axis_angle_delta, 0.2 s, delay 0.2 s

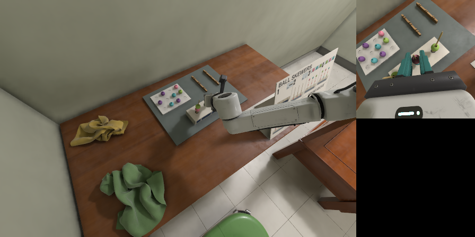R 799 -191 117, 64 -31 -71, -43 -90 1, 23. Base. Head -30 60. Camera 500 161 666, 43 -25 -87, -50 -87 0

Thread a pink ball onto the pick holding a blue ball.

position: 0.0 0.0 -0.5; rotation: 0.41 -0.84 0.35 0.1; gripper: 3.5
base: 0.0 0.0 0.0
